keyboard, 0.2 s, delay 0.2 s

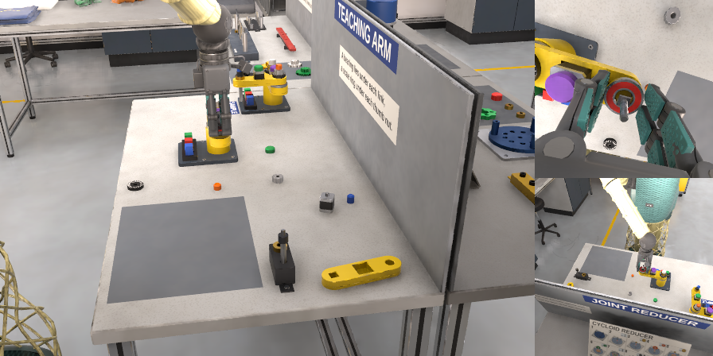R -123 517 1256, 0 100 0, 14 0 -99, 46. Base. Camera 652, -1 47 88, 100 2 0

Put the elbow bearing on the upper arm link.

> d1 f5 x10
